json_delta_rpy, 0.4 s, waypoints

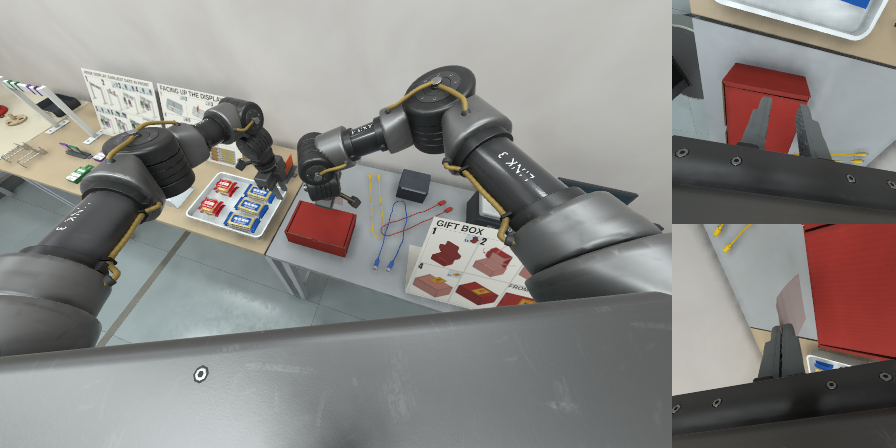R 585 -35 226, 55 -12 -82, -76 33 -56, 0. L 635 138 184, -3 -14 -99, 92 -40 3, 29. Base. Camera 118 -5 797, 52 -5 -86, -9 -100 0

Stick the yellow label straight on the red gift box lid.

{"right": {"position": {"x": -5.4, "y": 31.8, "z": -16.5}, "rotation": {"roll": -2.3, "pitch": -0.4, "yaw": -0.2}, "grip": 0.01}, "left": {"position": {"x": 0.1, "y": -0.7, "z": 0.0}}}
